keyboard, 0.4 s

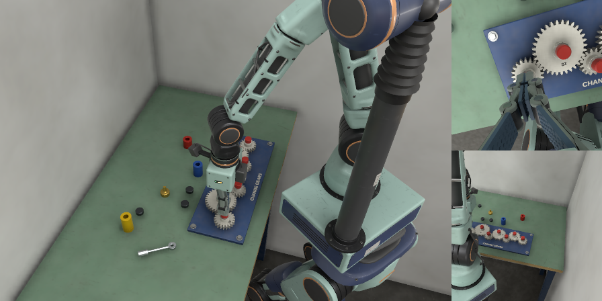R 10 923 734, 0 100 1, 28 -1 96, 0. Camera 992, 1 70 71, 100 -2 0

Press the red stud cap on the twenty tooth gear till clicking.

> d1 r15
